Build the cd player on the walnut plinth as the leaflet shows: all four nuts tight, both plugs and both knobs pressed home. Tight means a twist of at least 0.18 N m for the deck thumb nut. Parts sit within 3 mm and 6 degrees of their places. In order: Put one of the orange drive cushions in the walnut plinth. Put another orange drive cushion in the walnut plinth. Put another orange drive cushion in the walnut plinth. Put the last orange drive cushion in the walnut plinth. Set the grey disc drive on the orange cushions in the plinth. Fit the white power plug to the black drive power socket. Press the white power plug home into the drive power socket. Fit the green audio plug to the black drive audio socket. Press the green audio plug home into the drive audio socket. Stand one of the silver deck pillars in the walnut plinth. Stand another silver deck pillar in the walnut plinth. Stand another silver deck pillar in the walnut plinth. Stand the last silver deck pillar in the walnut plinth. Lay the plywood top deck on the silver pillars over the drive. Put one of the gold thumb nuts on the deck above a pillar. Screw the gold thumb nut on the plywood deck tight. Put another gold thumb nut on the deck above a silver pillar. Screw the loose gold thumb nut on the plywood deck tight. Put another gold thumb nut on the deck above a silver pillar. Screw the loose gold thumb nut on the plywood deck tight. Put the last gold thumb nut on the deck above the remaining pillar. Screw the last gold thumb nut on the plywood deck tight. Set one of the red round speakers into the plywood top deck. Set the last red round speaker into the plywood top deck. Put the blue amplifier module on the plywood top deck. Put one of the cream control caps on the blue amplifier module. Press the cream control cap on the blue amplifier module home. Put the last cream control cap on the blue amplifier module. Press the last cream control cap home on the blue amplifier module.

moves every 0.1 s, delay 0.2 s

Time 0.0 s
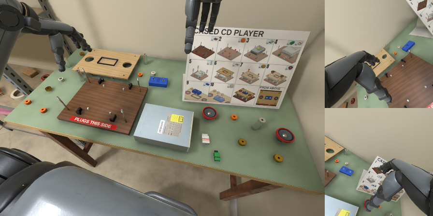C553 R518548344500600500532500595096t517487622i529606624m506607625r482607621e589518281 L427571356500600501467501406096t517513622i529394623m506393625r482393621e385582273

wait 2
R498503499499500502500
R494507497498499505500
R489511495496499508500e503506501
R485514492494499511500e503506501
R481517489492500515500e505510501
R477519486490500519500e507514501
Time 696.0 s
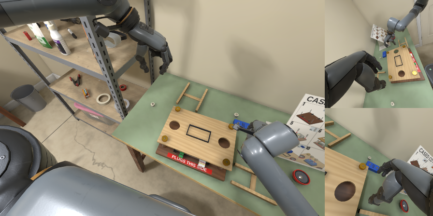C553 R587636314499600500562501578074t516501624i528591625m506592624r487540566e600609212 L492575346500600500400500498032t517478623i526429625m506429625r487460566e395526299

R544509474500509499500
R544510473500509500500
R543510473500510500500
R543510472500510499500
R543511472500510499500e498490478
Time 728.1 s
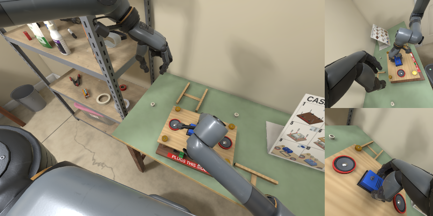C553 R539640326500600500537500593041t517516623i526574624m506574624r486542557e586616235 L492575346500600500400500498032t517478623i526429625m506429625r487460566e395526299

hold
R500504500
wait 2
Rt502513498i500494499m500495499
R500503499t501504500i500498500m500498500
Rt500499500i500501500m500501500
Rt500499500i500501500m500501500
R500502500t500498500i500502500m500502500
Rt500498500i500503500m500503501
R500501500t500496500i501506500m500507501r500499501
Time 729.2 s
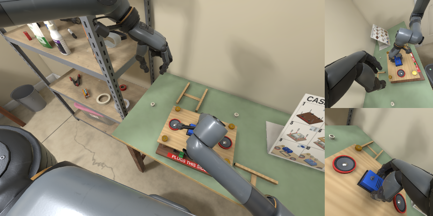C553 R539640326500600500537500593044t517514624i526575624m506574623r486542557e586616235 L492575346500600500400500498032t517478623i526429625m506429625r487460566e395526299

R500499500m500509501r500499505
R500491500t500499500m500510502r500498506e502498505
R500481501i500502500m500504501r500498506e502497508
R500477500m500500501r500499505
R499480500m500498500
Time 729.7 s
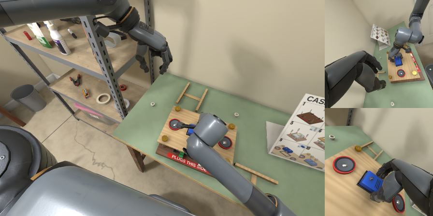C553 R539638326500600500537500593055t517511624i527581624m506584624r487541562e586616236 L492575346500600500400500498032t517478623i526429625m506429625r487460566e395526299

R499488500
Rr500500501
Rr500500501
hold
R503500502t500503500i500497500m500497500
R515499510t500505500i499495500m500495500
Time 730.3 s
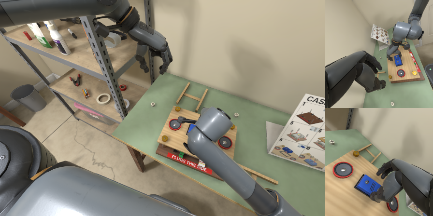C553 R539631326500600500537500593054t517511624i527582624m506582625r487540566e586615239 L492575346500600500400500498032t517478623i526429625m506429625r487460566e395526299

R528499519500499500500t500505500m500495500
R538501526500498500500t500505500i500495500m500495500
R544503529500498500500t500504500i500496500m500495500
R545506529t500504500i500496500m500496500e518488504
R545508528501499500500t501500500i500501500m500499500
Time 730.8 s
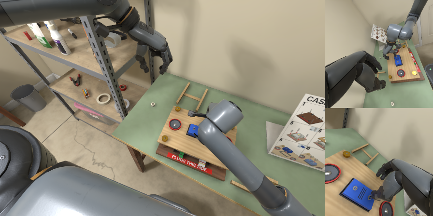C553 R549631334500600499535501594044t517516624i526577624m506577625r487540567e590613240 L492575346500600500400500498032t517478623i526429625m506429625r487460566e395526299

R545512527501498500500t501512498i500494499m500494498r500500499
R545516525t500501500i500499500m500499500r500501500
R544521523500498500500t500510499i500495500m500495499r500500499
R543525522500496499500t499497501i500502501m500502501r500500501
R543526520501495499500
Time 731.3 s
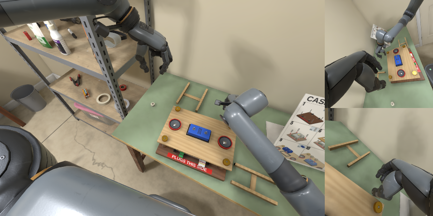C553 R574637349499600499533501595030t517524623i526571624m506570624r487540566e597607243 L492575346500600500400500498032t517478623i526429625m506429625r487460566e395526299

R541528518501494500500
R536525516501494500500
R529521512501494500500
R516512507
R505505502
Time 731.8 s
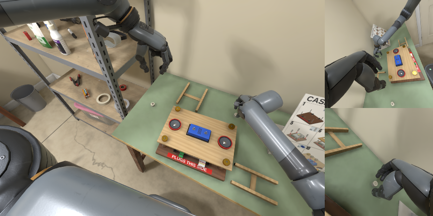C553 R595650360500600499524501597034t516522624i526573625m506572625r487540567e600603247 L492575346500600500400500498032t517478623i526429625m506429625r487460566e395526299

hold
hold
hold
hold
R499513505
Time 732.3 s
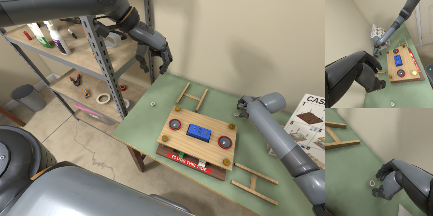C553 R600653362500600500521500598034t516522624i526573625m506572625r487540567e601602248 L492575346500600500400500498032t517478623i526429625m506429625r487460566e395526299

R498525510
R498527508500499500500
R499522503
R500513500
hold
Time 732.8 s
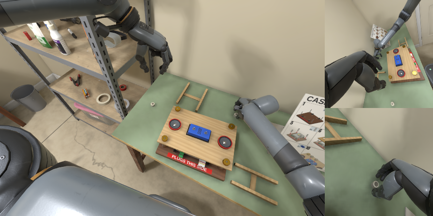C553 R599662365500600500520500598034t516522624i526573625m506572625r487540567e597603251 L492575346500600500400500498032t517478623i526429625m506429625r487460566e395526299

hold
hold
R500500499t500504500i500497500m500497500
R500498499t500506500i500495500m500495500
Rm500495500
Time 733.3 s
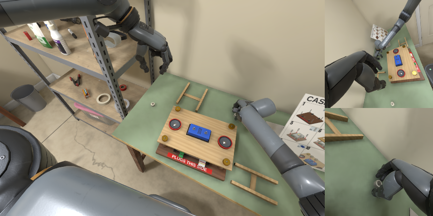C553 R599664366500600501520499598034t516522624i526573625m506572625r487540567e596604252 L492575346500600500400500498032t517478623i526429625m506429625r487460566e395526299

Rt500505500i499494500m500495500
Rt500504500i499495500m500495500
R500500500t500504500i499494500m500495500
Rt500505500i499494500m500495500
Rt501500500i499494500m500494500
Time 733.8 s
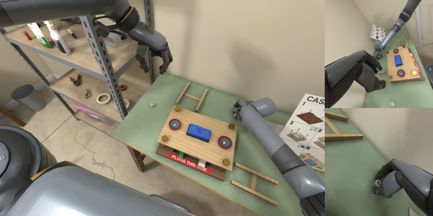C553 R599664365500600500520500598020t516529624i525566625m506565625r487540567e596604252 L492575346500600500400500498032t517478623i526429625m506429625r487460566e395526299

Rt501503499i500498499m500498499
R500501500t501509497i500497498m500497498r500500498
Rt501516495i500496498m500497497r500500497
Rm500495498
Ri500494498r500500497
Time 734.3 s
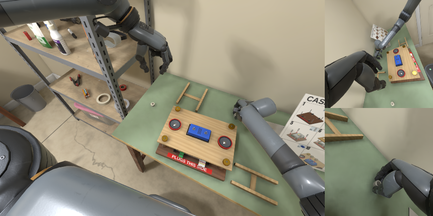C553 R599664365500600500520500598015t517530624i525562625m506562625r487540567e596604252 L492575346500600500400500498032t517478623i526429625m506429625r487460566e395526299

Rt501512497m500494498r500500497
R499498499r500500497
R495486498500498500500r500500497
R490472497500495500500e513492494
R481467493500489500500r500500497
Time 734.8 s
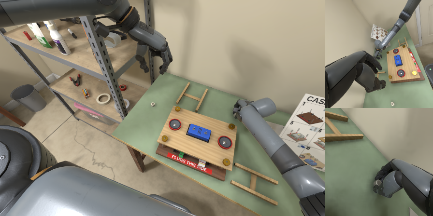C553 R599664365500600500520500598014t516532623i525562624m506562625r487540562e596604252 L492575346500600500400500498032t517478623i526429625m506429625r487460566e395526299

R472468489499484500500
R469469487499482500500
R469470487500482501500r500501498
R469470485500482501500
R470471482499482501500
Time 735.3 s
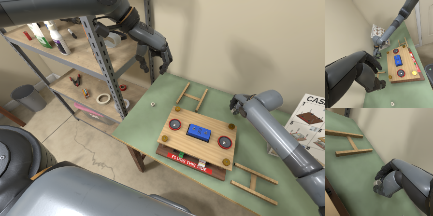C553 R588648361501600500498500600014t516532623i525562624m506562625r487540558e603600247 L492575346500600500400500498032t517478623i526429625m506429625r487460566e395526299

R472472478499482501500r500502499
R473474474499482501500
R473478470499482500500
R472483467499482501500
R472489465499482501500
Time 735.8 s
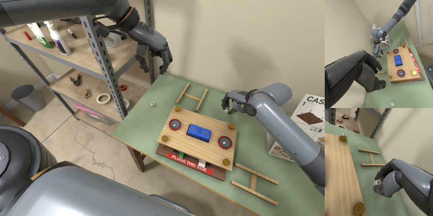C553 R572633349500600500465500594014t516532623i525562624m506562625r486543556e610595242 L492575346500600500400500498032t517478623i526429625m506429625r487460566e395526299

R471494465500482501500
R470498465499482501500
R469499466499482501500
R472500470499484500500
R476501475500487500500
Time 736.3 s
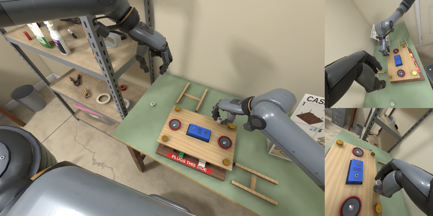C553 R556627331500600500436500577014t516532623i525562624m506562625r486543556e614592234 L492575346500600500400500498032t517478623i526429625m506429625r487460566e395526299

R486501486500492501500
hold
R500500500499500500500
hold
hold
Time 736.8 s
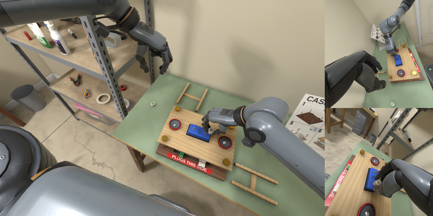C553 R547627320500600500422500563014t516532623i525562624m506562625r486543556e615592232 L492575346500600500400500498032t517478623i526429625m506429625r487460566e395526299

hold
R497506502
R494512505500500501500
R495512506
R497508505
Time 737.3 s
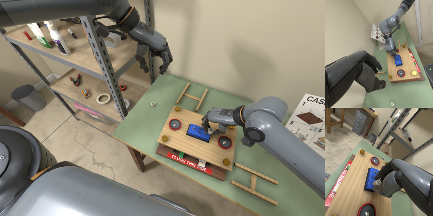C553 R546628320500600500422500563014t516532623i525562624m506562625r486543556e614593232 L492575346500600500400500498032t517478623i526429625m506429625r487460566e395526299

R499505503
R499504502
R500504501
R500503500
hold
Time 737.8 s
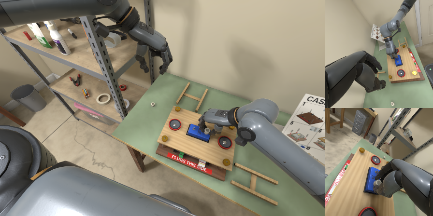C553 R544633323499600499422500563014t516532623i525562624m506562625r486543556e612595234 L492575346500600500400500498032t517478623i526429625m506429625r487460566e395526299

hold
hold
R500503499
R501506499
R500505500
R500503500
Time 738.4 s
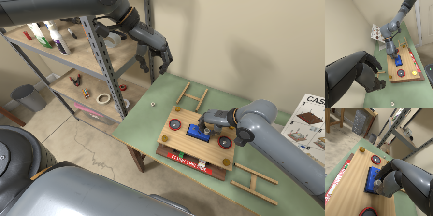C553 R544634323499600500422500563014t516532623i525562624m506562625r486543556e612595234 L492575346500600500400500498032t517478623i526429625m506429625r487460566e395526299

hold
R501503500500500500500
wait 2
R500502500t501506499i500497500m500497499
R500501500499500499500t500499500i500499500m500499500
Ri500501500m500501500
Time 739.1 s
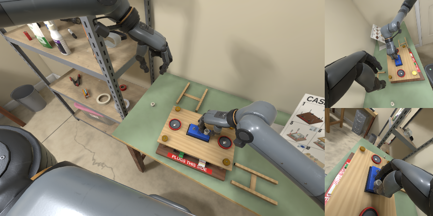C553 R545635323499600500422499563014t516532623i525562624m506562624r486543556e612596233 L492575346500600500400500498032t517478623i526429625m506429625r487460566e395526299

Rt500499500i500502500m500502500
R501500499t500499500i500503500m500503500
Rt500498500i500503500m500503500
Rt500496500i500504500m500504500
R500498500r500499503
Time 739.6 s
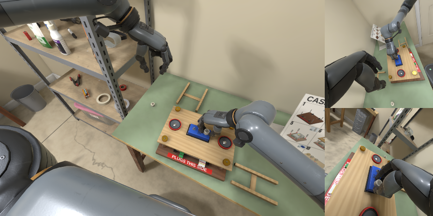C553 R545635323500600499422500563018t516529624i525564625m506564624r486543556e612595233 L492575346500600500400500498032t517478623i526429625m506429625r487460566e395526299

R500491500r500499505
R500485500t501499500i500501500m500501500r500499505
R500489500r500499505
Rr500499505
Rt500499500r500499505
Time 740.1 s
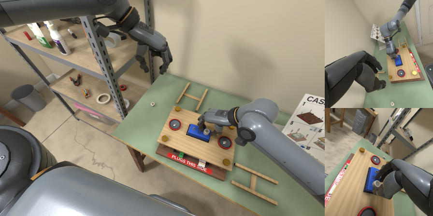C553 R545632322500600500422500563025t516526624i525568625m506568625r487542560e613594234 L492575346500600500400500498032t517478623i526429625m506429625r487460566e395526299

hold
Rt500503500i500497500m500497500
R500499501t500505500i500495500m500495500
Rt500505500
R501499501t500505500i500495500m500495500
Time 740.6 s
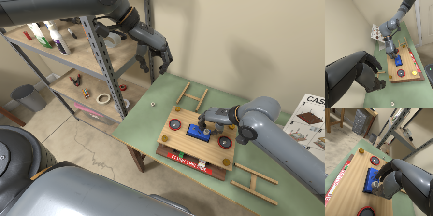C553 R545631322500600499422500563026t517525624i525568625m506568625r487541566e613594234 L492575346500600500400500498032t517478623i526429625m506429625r487460566e395526299

Rt500504500i500495500m500495500
R500500500t500504500i500495500m500495500
Rt500504500i500495500m500495500
Rt500504500i500495500m500495500
Rt500504500i499495500m500495500
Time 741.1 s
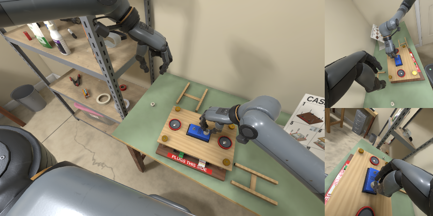C553 R545630323500600500422500563011t517533624i525560625m506560625r487541566e613594235 L492575346500600500400500498032t517478623i526429625m506429625r487460566e395526299

R500501499t500505500i499494500m500495500
R500502500t500505500m500496500
R500503500t500505500m500497500
R500504500t500506498i500496498m500497498
R500508500t503522490i499488494m500489494r500500498
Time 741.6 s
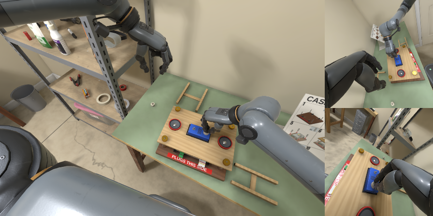C553 R545631323500600499422500563000t517539624i524553625m506553625r487541566e613594235 L492575346500600500400500498032t517478623i526429625m506429625r487460566e395526299

R500511500t502515494i499492497m500493497r500500497
R500514500t501510497i499493498m500496499
R500517500t501506498i500496499m500500501r500500497
R501518500t501507498
Rr500500499
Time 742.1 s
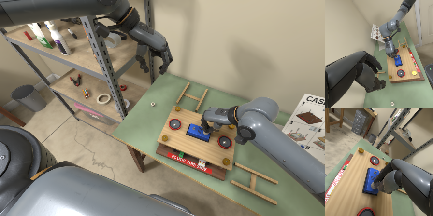C553 R544632324500600501422499563000t516540623i524549624m506548623r487541564e612595235 L492575346500600500400500498032t517478623i526429625m506429625r487460566e395526300

Rt502510497i500498500r500500501
Rt502512497m500500499
R503516498
R501508499t502506498i500505501m500505501r500500501
R500500500t501494499i501515502m500515502r500500502
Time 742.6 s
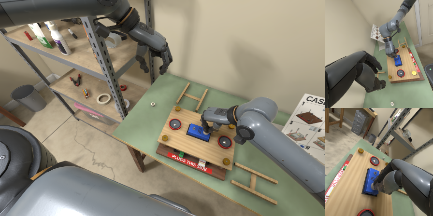C553 R544632325499600501422499563000t516537624i523546623m506547623r487541563e612595236 L492575346500600500400500498032t517478623i526429625m506429625r487460566e395526300

R501497499t501486500i502517501m500520502r500500503
R503497498t501485500i502520501m500518501
Ri501515499m500510500
R501499499501500500500i501508500
hold
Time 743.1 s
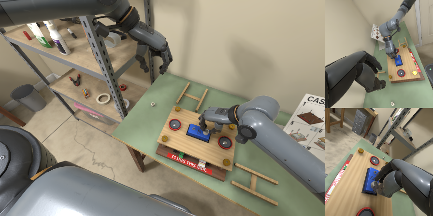C553 R545631323500600499422500563020t517528624i525563625m506566625r487541566e613594234 L492575346500600500400500498032t517478623i526429625m506429625r487460566e395526298

hold
R500501500i500499500
R500502499 L500500500
R500506499
R500509500
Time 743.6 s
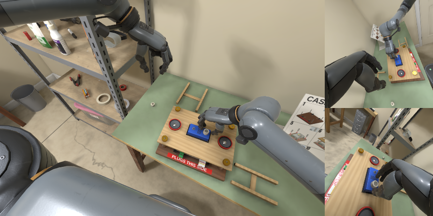C553 R545631323500600500422500563030t517523624i526571625m506570625r487541566e613594234 L492575346500600500400500498032t517478623i526429625m506429625r487460566e395526299

R500508500
R500506500
R500504500
hold
hold
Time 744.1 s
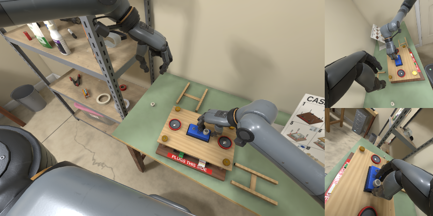C553 R545634323500600500422500563030t517523624i526570625m506570625r487541566e612595234 L492575346500600500400500498032t517478623i526429625m506429625r487460566e395526299

hold
Rt500505500i500495500m500495500
R500501500
Rt500505500i500495500m500495500
Rt500504500i499495500m500495500
Rt500504500i499495500m500495500
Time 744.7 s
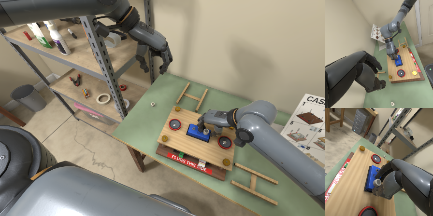C553 R545635323500600500422500563024t517526624i525567625m506567625r487541566e612595233 L492575346500600500400500498032t517478623i526429625m506429625r487460566e395526299

Rt500504500i500499500m500495500
Rt500502500m500499500
Rt500504499i500496499m500498499
Rt501509497i499493498m500496497r500500497
hold
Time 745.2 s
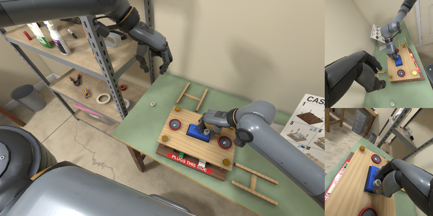C553 R545635323500600500422500563016t517530624i525564625m506562625r487541566e612595233 L492575346500600500400500498032t517478623i526429625m506429625r487460566e395526299

Rt501509497i499493498m500495498
R500499500r500500497
R500497500t501509498m500495499
R500495500t501510498r500500497
R500496500r500500497
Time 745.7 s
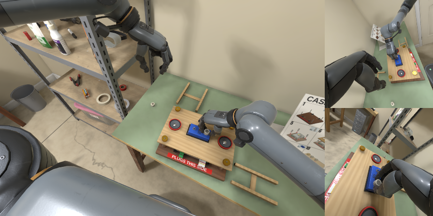C553 R545635323500600500422500563014t517531623i525562625m506561624r487541563e612595233 L492575346500600500400500498032t517478623i526429625m506429625r487460566e395526299

R500498500t501511497m500495498
Rr500501497
R500499500i499493498
Rt501512497i499492498m500494498
Rt502513496m500494497r500501499
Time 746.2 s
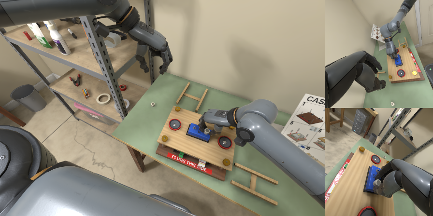C553 R545634323500600500422500563014t517531623i525562625m506561625r487541559e612595234 L492575346500600500400500498032t517478623i526429625m506429625r487460566e395526299

hold
Rt501510497i500494498m500495498 L500502501500499500500t500501500i500499500m500498500
R500502499t500503499i500498499m500499499 L501514507500494500500
R500504500t500499500i500501500m500501500r500499500 L503529513500488500500
R500504500t500499500i500501500m500502500 L503542516500485500500
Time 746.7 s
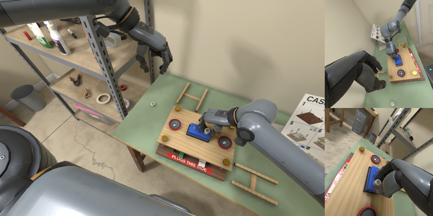C553 R545633323500600500422500563014t517531623i525562625m506561624r486543557e612595234 L492575346500600500400500497032t517478623i526429625m506429625r487460566e395526299

R501504500t500498500i500502500m500502500 L504549517501484500500
Rt500497500i500502500m500502500 L503553516501485500500e505512511
Rt500494500i501505500m500506500r500500502 L503554514501485500500
R501500499t500496500i501505499m500507500r500499505 L501554512501485500500
R500498500i500503499m500504500r500499507 L500555510501485500500
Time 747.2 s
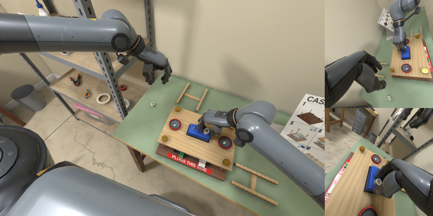C553 R545635323500600500422500563019t517529623i525565625m506564624r487542557e612595233 L494597354500600499404500472034t517479623i526428625m506427625r487460566e396531303

R499497500i500501500r500499506 L499555509501485500500
R499495500r500500505 L498556507501485500500
R501483500i500499500r500500503 L497556504501485499500
R506470499500498500500i500499500 L496555503501484499500
R518465497500494500500 L494553503501483500500
